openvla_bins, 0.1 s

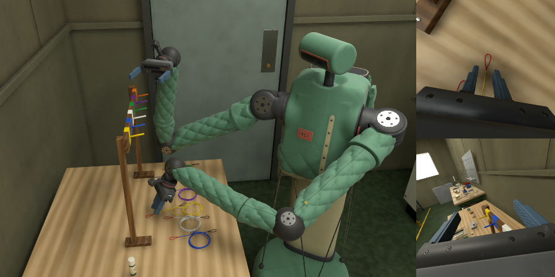R -226 -221 1343, -33 53 -78, -94 -16 29, 110. L -222 298 1564, -42 86 27, -40 -45 80, 29. Camera 1842, 0 -87 -49

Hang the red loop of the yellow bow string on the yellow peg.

128 128 128 128 128 128 255 127 129 129 128 127 127 68
